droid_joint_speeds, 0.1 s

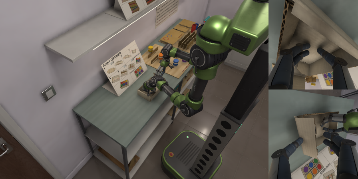R joints -15 13 81 -2 -94 -83, 516 -24 955, -8 61 -79, -11 78 61, 55, tips 0 -37 145, 12 35 146, -12 35 146. L joints -14 -6 89 -23 -46 -110, 499 109 882, 19 -33 -93, 80 60 -5, 19, tips 0 19 146, 12 -16 145, -12 -18 147. Torso joints 806. Base. Camera -199 918 2062, 50 -46 -74, -69 -72 -2

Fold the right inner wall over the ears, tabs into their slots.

[0.12, -0.04, 0.05, 0.34, 0.08, -0.15, 0.56, 0.000, 0.000, 0.000, 0.000, 0.000, 0.000, 0.000, 0.000, 0.000, 0.00, 0.00, 0.00, 0.00, 0.00, 0.00, 0.76, 0.000, 0.000, 0.000, 0.000, 0.000, 0.000, 0.000, 0.000, 0.000, 0.000, 0.000, 0.000, 0.00]
